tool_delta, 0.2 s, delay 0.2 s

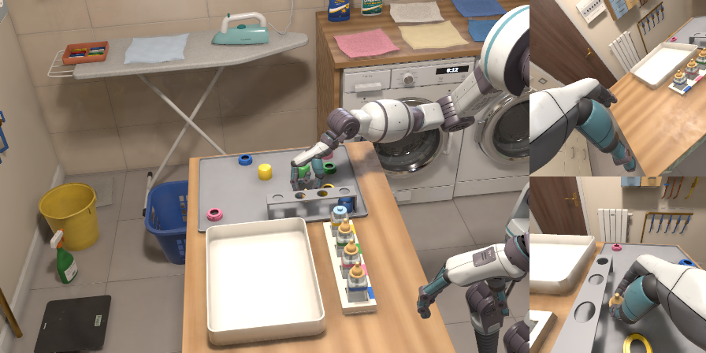R 57 1226 1529, -6 87 -50, -99 0 11, 10, tips 22 37 153, 23 80 155, 9 54 87. L 324 916 771, 0 100 -1, 99 0 -13, 119, tips 21 14 152, 30 -130 154, 6 -130 154. Base. Camera 1268, -4 60 80, 100 6 0

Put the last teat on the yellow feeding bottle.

R491500487500500500490t500504499i500496499m500500499 L500500500 B500500500
